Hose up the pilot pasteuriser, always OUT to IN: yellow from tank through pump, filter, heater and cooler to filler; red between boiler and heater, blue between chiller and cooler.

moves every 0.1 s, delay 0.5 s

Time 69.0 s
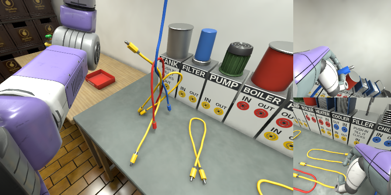C540 R635581226452587508551521584016t517525606i517568607m506543574r490540566e598536145 L525482349581547464460500409003t518466606i518442608m506455563r490457556e458533333 E542540

L529495476499506499500
L530496475499507499500
L529496476499507499500
L529496477500506499500
L530496477500507499500
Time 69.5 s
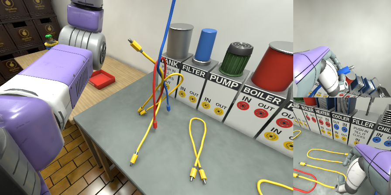C540 R635581226452587508551521584016t517525606i517568607m506543574r490540566e598536145 L533481343579545459454500411003t518466606i518442608m506455563r490457556e464533333 E542540

L530497477500507499500
L530497477499507500500
L530497477499507500500
L530497477500507499500
L530498478500507499500
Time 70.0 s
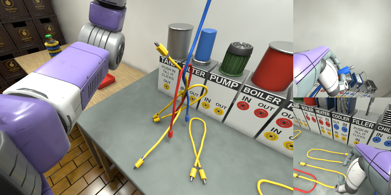C540 R635581226452587508551521584016t517525606i517568607m506543574r490540566e598536145 L550479329574543449443500418003t518466606i518442608m506455563r490457556e477531332 E542540

L530498478500506500500
L530499478500506500500
L531498477500507500500
L530498478500507500500
L525498482500506499500
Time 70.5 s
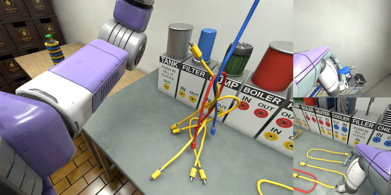C540 R635581226452587508551521584016t517525606i517568607m506543574r490540566e598536145 L566478316567542439432500426003t518466606i518442608m506455563r490457556e490529329 E542540

L521499485499505500500
L515499489500503500500
L510499492500502500500e502496498
hold
L501499500
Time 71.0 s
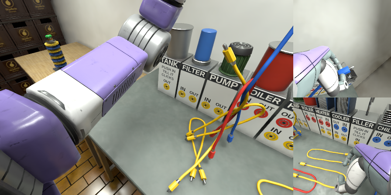C540 R635581226452587508551521584016t517525606i517568607m506543574r490540566e598536146 L581478305559541431424500435003t518466606i518442608m506455563r490457556e501526323 E542540

hold
hold
hold
L499500500 E497500
E479503
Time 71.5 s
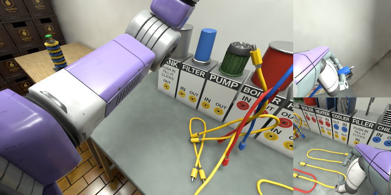C540 R635581226452587508551521584016t517525606i517568607m506543574r490540566e598536145 L586477301557541428422500438003t518466606i518442608m506455563r490457556e504525322 E542540

E449507
E415512
E390516
E380517
E388516
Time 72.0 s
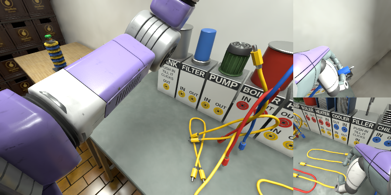C540 R635581228451587507549521585016t517525606i517568607m506543574r490540566e600536147 L585477303558541429423500436003t518466606i518442608m506455563r490457556e502525322 E541540

E414512
hold
hold
hold
hold
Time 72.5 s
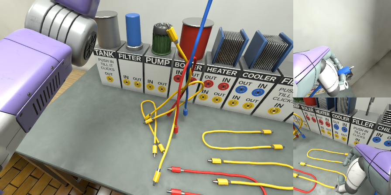C545 R616579297455587481499521598016t517525606i517568607m506543574r490540566e626534209 L534475336586541469466500406003t518466606i518442608m506455563r490457556e453523309 E510545

hold
hold
hold
hold
hold
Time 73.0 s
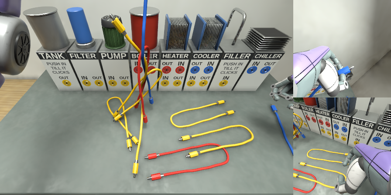C546 R601579316459587474482521596016t517525606i517568607m506543574r490540566e627533232 L514475340590541485483500401003t518466606i518442608m506455563r490457556e439522300 E500546

hold
hold
hold
hold
hold
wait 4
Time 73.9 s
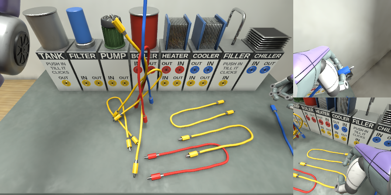C546 R601579316459587474482521596016t517525606i517568607m506543574r490540566e627533232 L514475340590541485483500401003t518466606i518442608m506455563r490457556e439522300 E500546

hold
hold
hold
hold
hold
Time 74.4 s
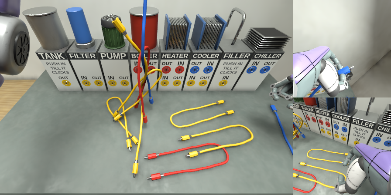C546 R601579316459587474482521596016t517525606i517568607m506543574r490540566e627533232 L514475340590541485483500401003t518466606i518442608m506455563r490457556e439522300 E500546

hold
hold
hold
hold
hold
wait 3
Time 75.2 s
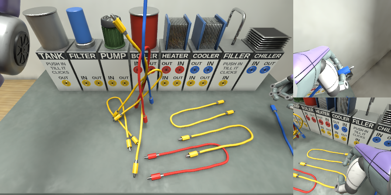C546 R601579316459587474482521596016t517525606i517568607m506543574r490540566e627533232 L514475340590541485483500401003t518466606i518442608m506455563r490457556e439522300 E500546

hold
hold
hold
hold
hold
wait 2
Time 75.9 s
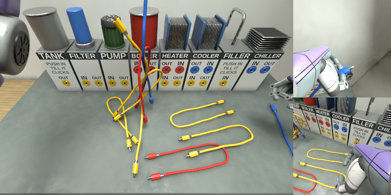C546 R601579316459587474482521596016t517525606i517568607m506543574r490540566e627533232 L514475340590541485483500401003t518466606i518442608m506455563r490457556e439522300 E500546

hold
hold
hold
hold
hold
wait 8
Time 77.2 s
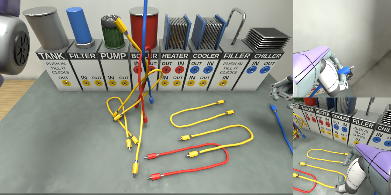C546 R601579316459587474482521596016t517525606i517568607m506543574r490540566e627533232 L514475340590541485483500401003t518466606i518442608m506455563r490457556e439522300 E500546

hold
hold
hold
hold
hold
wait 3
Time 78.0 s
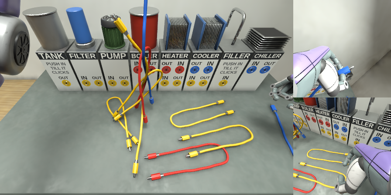C546 R601579316459587474482521596016t517525606i517568607m506543574r490540566e627533232 L514475340590541485483500401003t518466606i518442608m506455563r490457556e439522300 E500546

hold
hold
hold
hold
R488503496501496500500
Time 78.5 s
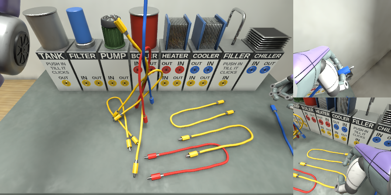C546 R601579316459587474482521596016t517525606i517568607m506543574r490540566e627533232 L514475340590541485483500401003t518466606i518442608m506455563r490457556e439522300 E500546

R473507492502490499500
R458512487504485499500
R447515483505481499500
R443516481505479499500
R442516481505479500500
R441517482505479500500
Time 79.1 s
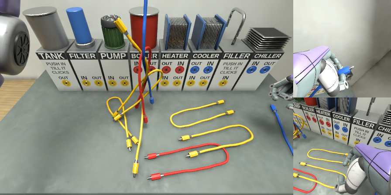C546 R598580315460587473478520595016t517525606i517568607m506543574r490540566e627533232 L514475340590541485483500401003t518466606i518442608m506455563r490457556e439522300 E500546

R442517483505479500500 Lt504476487i507527476
R440518484505478501500
R440519486505478501500
R441519488505479500500
R441520490505479500500
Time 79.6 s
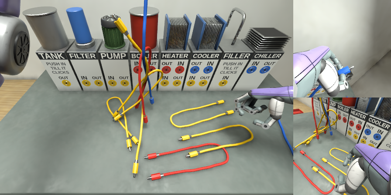C546 R570588306473591468445513583016t517525606i517568607m506543574r490540566e626543235 L514475340590541485483500401003t518466606i518442608m506455563r490457556e439522300 E500546

R440522492506478501500
R441523495506479501500
R442523497505479500500
R443523498505479500500
R448521499505481501500 Lt505474485i507526478
